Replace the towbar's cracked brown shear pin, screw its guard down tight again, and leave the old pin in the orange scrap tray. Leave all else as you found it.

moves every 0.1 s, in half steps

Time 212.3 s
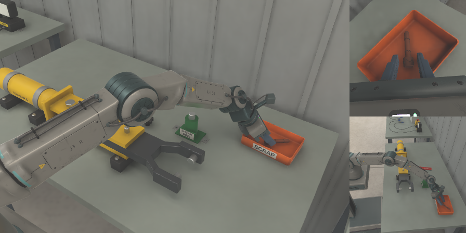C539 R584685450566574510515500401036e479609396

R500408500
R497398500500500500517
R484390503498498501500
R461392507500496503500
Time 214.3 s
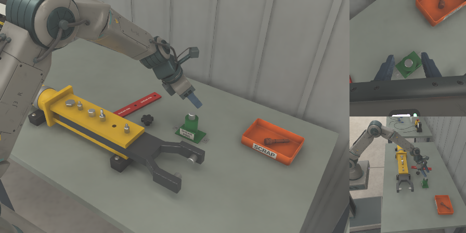C539 R521658462554582521537500407053e444561390

R503544503
R501554504
R500548503
R500542500
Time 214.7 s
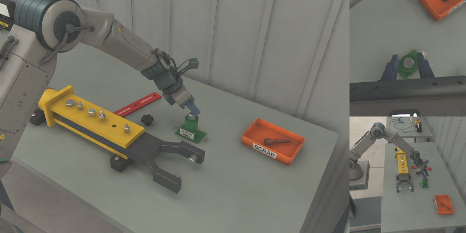C539 R522668463554582521537499407036e445565395

R500536500501500502500
R500522500
R500510497
hold
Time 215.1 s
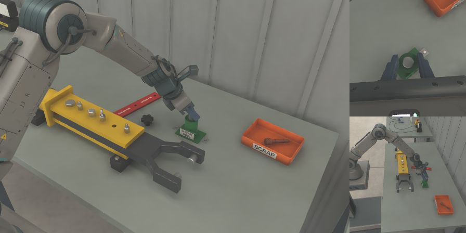C539 R522672463553582521537500407036e445568397

hold
hold
R500500500500500500464
hold
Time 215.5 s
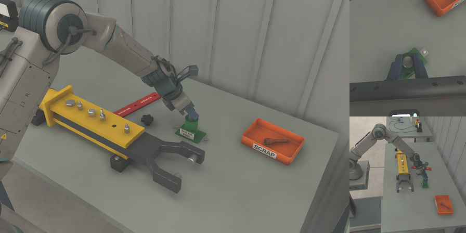C539 R522672463553582521537500407021e445568397

hold
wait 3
R500482500
R500462500
R502440499
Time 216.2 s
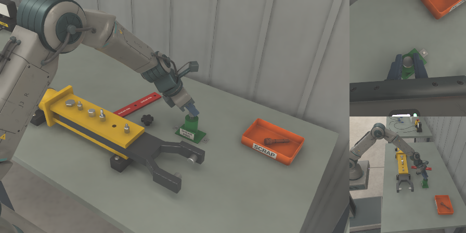C539 R522667463553582521537500407021e445566396

R500430500
R501418502
R498406501
R492392496500498497500
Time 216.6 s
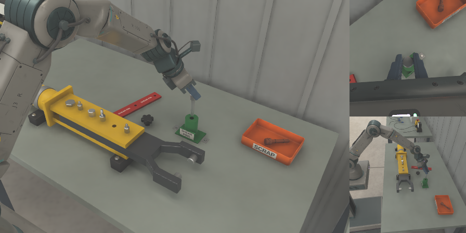C539 R522650463553582521537500407021e445560388

R477390491500496497500
R441414479500492500500
R406448469500488500500
R384478462500484500500
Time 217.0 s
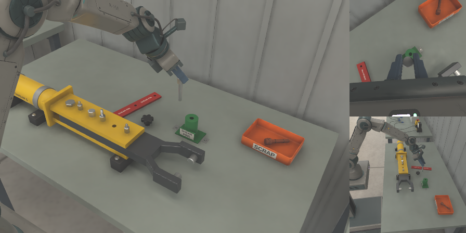C539 R508635458553581525543500410021e436550377

R377494460500484500500
R379502459498484501500
R380502460498484501500
R379502459500484500500
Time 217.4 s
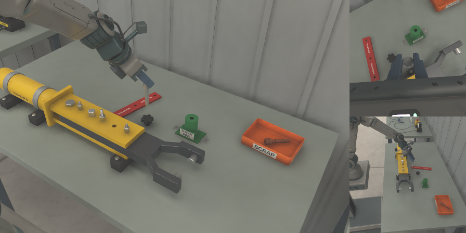C539 R483634450549581531553500415021e422541365

R380504460500486500500
R394520464500486500500
R414538473498488501500
R449554483
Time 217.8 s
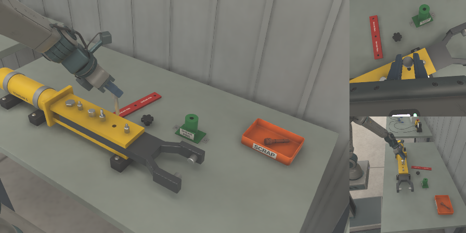C539 R463639444547581535561500421021e413538355

R476554494500498503500
R493536498
hold
hold
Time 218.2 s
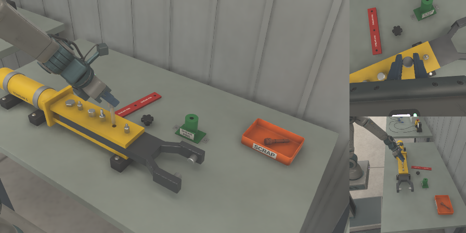C539 R461645443546581536561500421021e414539358

hold
hold
hold
R500502500
R503506500
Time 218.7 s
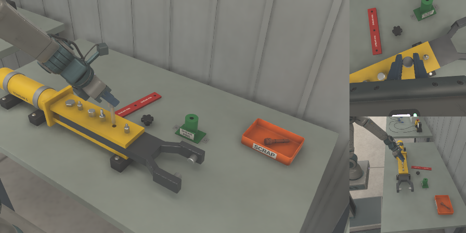C539 R462645443546581536561500421021e414539359

R503510500499500498500
R502512499
R499512498
R500512500
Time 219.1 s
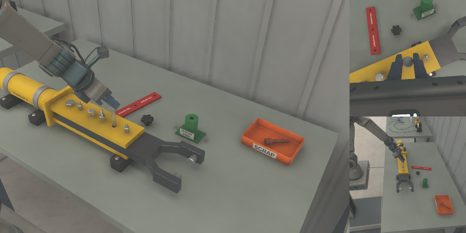C539 R462648443547581535561500421021e415539360

R500512500
R500512500
R499510498
hold
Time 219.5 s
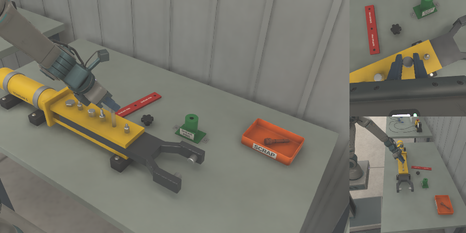C539 R462650443547581535561500421021e415540362

hold
hold
R500518500
R500536500
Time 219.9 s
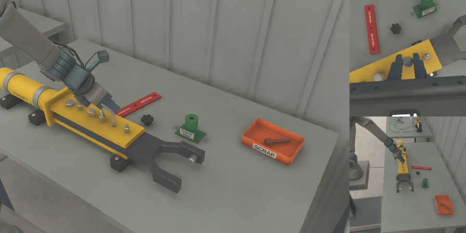C539 R462651443547581535561500421021e416540363

R500548500
R499546498e502514540
R500542497
R499534498
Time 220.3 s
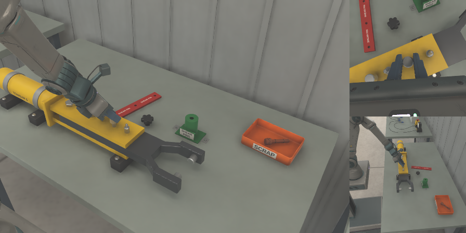C539 R462661443547581536561500421021e417543371

R502526499
R500518500
hold
R499506498
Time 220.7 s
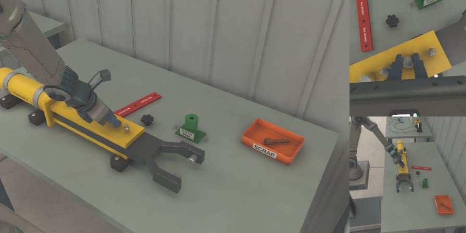C539 R462664443547580536561500421021e418544374

hold
hold
R500504500498500501513
R498500501
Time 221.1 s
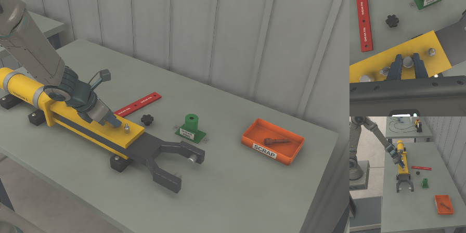C539 R462664443547581536561500421033e418544374

hold
hold
R500498500
hold
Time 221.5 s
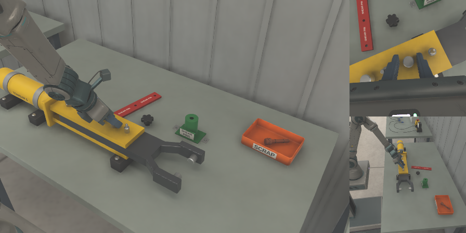C539 R462664443547581536561499421034e418544374

hold
hold
R500472500
R503444503500500500532
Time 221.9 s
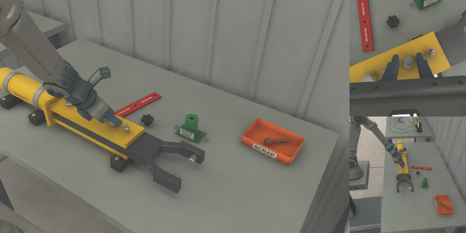C539 R462660444547581535561499421037e417543373

R503418516502498499500
R507418536502498499500
R512446573503496497500
R517484604503494497500
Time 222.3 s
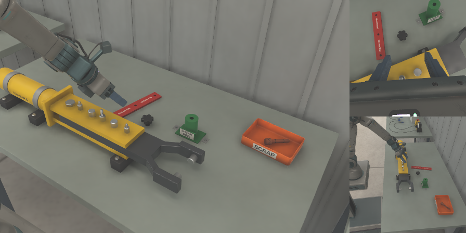C539 R463647453547580538562500422066e416541366

R521510624502494496500
R521514627503494497500
R519514625505494496500
R520520622505494496500
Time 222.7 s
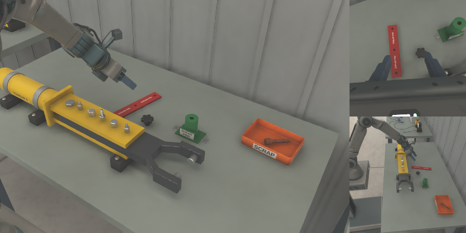C539 R468650479547578540565500424066e422549384

R516538618505494496500
R515558605503494497500
R513584581
R508598553
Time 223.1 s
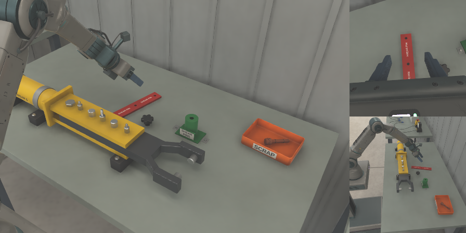C539 R471664498547578543567500426066e427563401

R503590526502498499500
R501568510
R500536500
hold
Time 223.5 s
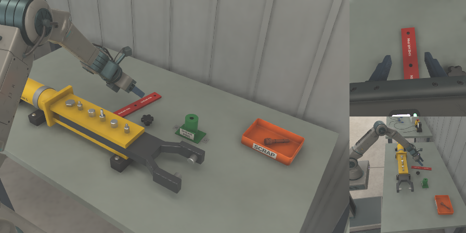C539 R471676500547577544568500427066e425572410

hold
hold
R504524499500500500491
R506546498
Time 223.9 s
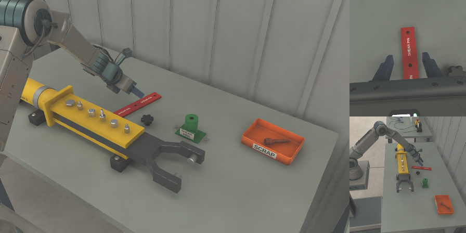C539 R471678500547577544568500427057e425572411

R506556498
R502550499
R502542499
R500536500
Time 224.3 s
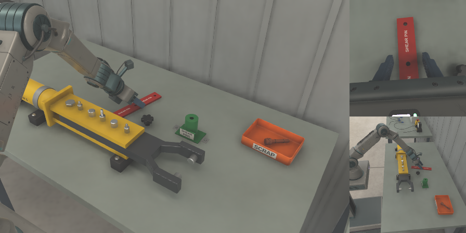C539 R472688500547577544568500427057e422578416

R500524500
hold
hold
R500500500
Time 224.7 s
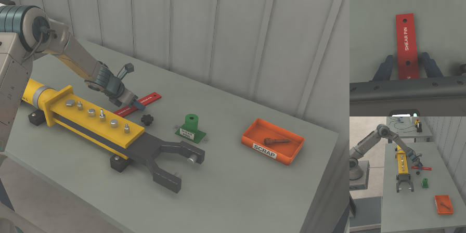C539 R472691500547577544568500427057e420581418

R500500500500500500460
R500500500500500500460
R500500500500500500461
hold
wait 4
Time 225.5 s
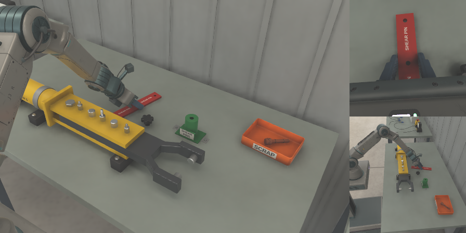C539 R472691500547577544568500427040e420581418

R500468500
R500432500
R502394499
R500378497
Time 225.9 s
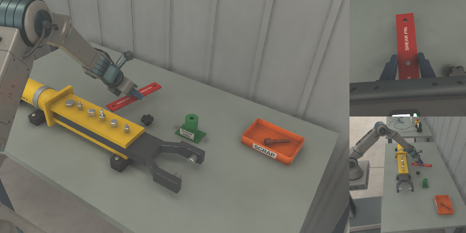C539 R472676499547577544568500427040e424573412

R496368493502506499500
R495370478502516499500
R483390446500538500500
R475414414500562500500
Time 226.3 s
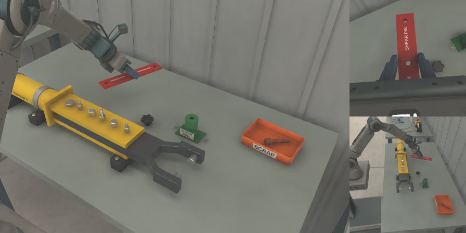C539 R470652492554577535554500416040e425560399

R465450391500580500500
R461476379500588500500
R458494373499592498500
R454496371499592498500
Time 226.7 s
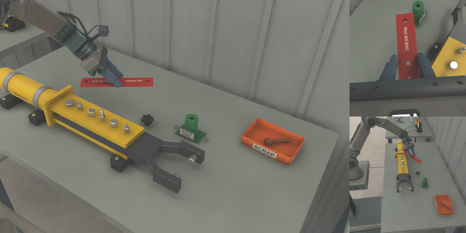C539 R461647468564577498496500400040e414555394

R453498373499592498500
R453502383498586501500
R466522413498564501500
R480538451500538500500
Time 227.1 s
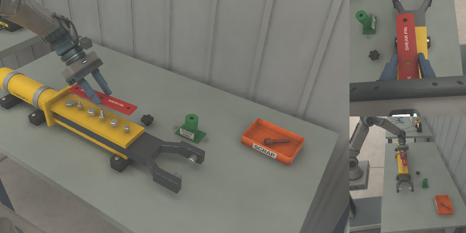C539 R452649447554577467448500415040e411553393

R493534480
hold
hold
R500498500
hold
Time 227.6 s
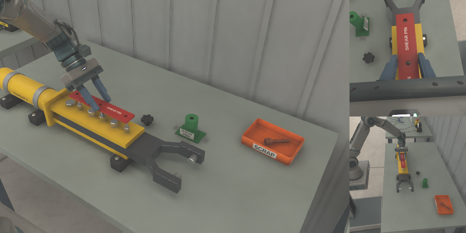C539 R452652446553577465445500417040e411555395

R500504500500502500500
R501508502
R501510502
R501510502
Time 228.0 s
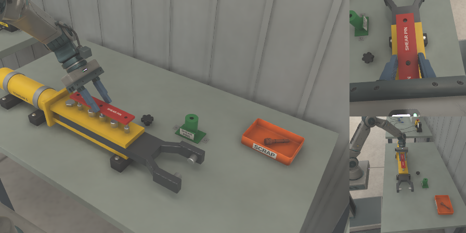C539 R452654446553577464444500417040e411556396

R500510500
R500510500
R500510500
R499510498
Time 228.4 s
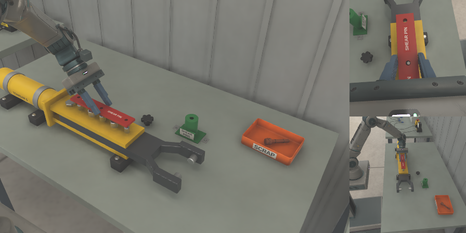C539 R452656446553577464444500417040e411556397

R500510500
R500510500
R500510500
R500510500
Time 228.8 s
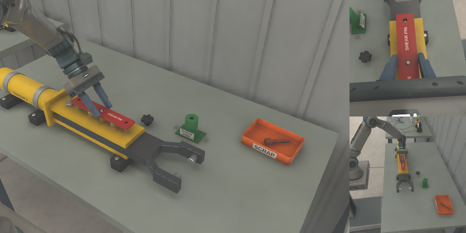C539 R452658446553577464444500417040e411557398

R500510500
R500510500
R500510500
R500508500
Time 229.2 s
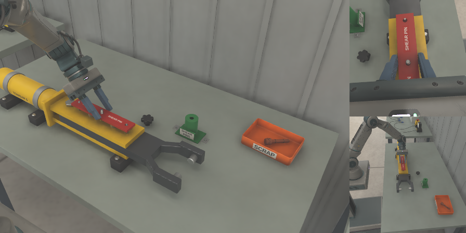C539 R452660446553577464444500417040e411558399

hold
R500504500
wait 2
R500502503500500500521
R498500504
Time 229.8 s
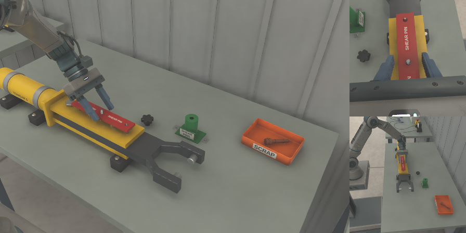C539 R452661447553577464444500417061e411558400

R500498503
R500496500
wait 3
R500500500
hold
hold
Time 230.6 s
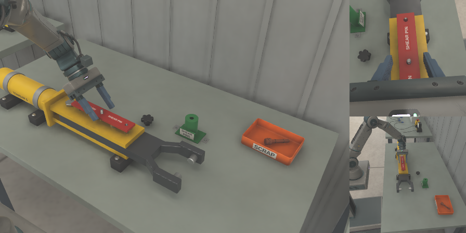C539 R452660447553577464444500417061e411558400

R500468500
R507438505500496503508
R532438528504478520500
R562466555506456542500
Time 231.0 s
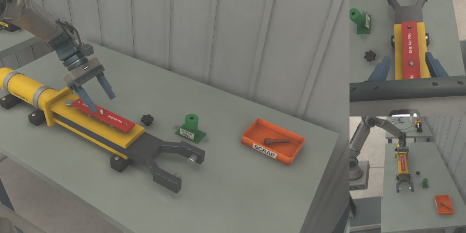C539 R454651449551580468449498414069e413555395

R586494577511440556500
R592512582512434561500
R590532581513434559500
R584554578514436557500
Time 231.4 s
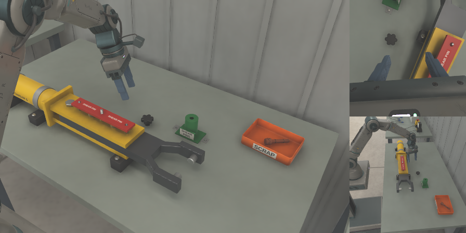C539 R471653464523597491492493401069e433558393

R563586559512450545500
R542608538507468530500
R517604520503484516500
R504582507
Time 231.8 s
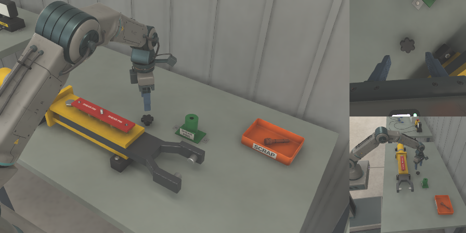C539 R481672473500600499519499402069e452574399

R498544501
R499516498
hold
hold
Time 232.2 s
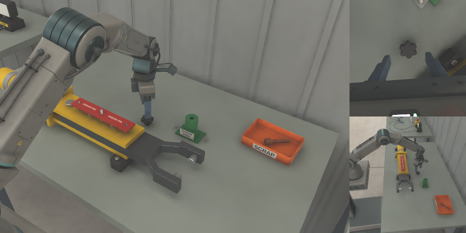C539 R481677473500600500519500402069e453576400

R502522499500500500486
R504542499
R504552499
R503546500
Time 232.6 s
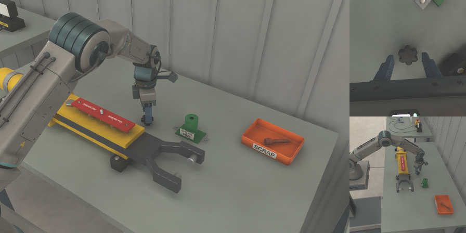C539 R482685473500600500519500402055e455580402

R500540500
R500534500
R500522500
R500510500
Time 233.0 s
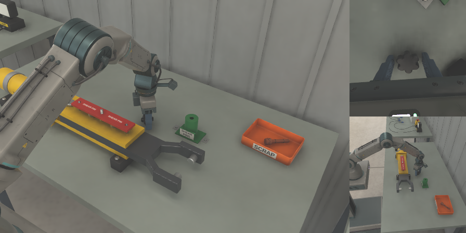C539 R482691473500600500519500402055e456583404

R500502500
hold
R500500500500500500460
R500498500500500500460
R500500500500500500460
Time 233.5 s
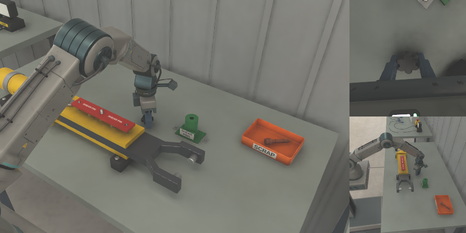C539 R482691473500600500519500402039e456583404

R500500500500500500490
R500500500500500500490
R500500500500500500490
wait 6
R499468498500496500500
R499432498500492500500
R500394500502488499500
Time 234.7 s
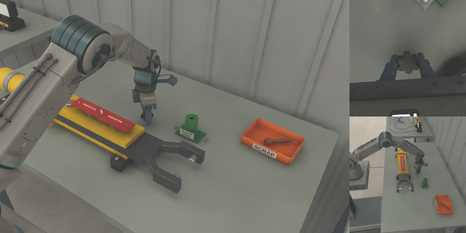C539 R482685473500600500522500402039e455580402

R500380500500484500500
R495370497500480500500
R486372486498478501500
R459388467500470500500
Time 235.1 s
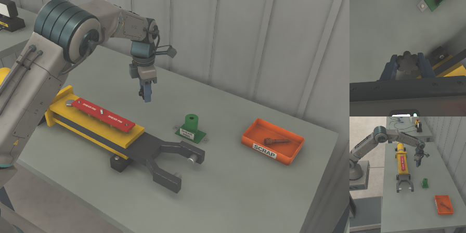C539 R481660472500600500535500406039e451569394

R435412448500464500500
R412446430499460498500
R400476422497458500500
R395496419498458501500
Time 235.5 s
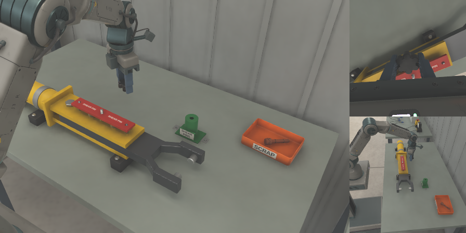C539 R464647460501600500559500419039e442554380

R401504424498462501500
R429522444498474501500
R461540470498486501500
R488534489498494501500
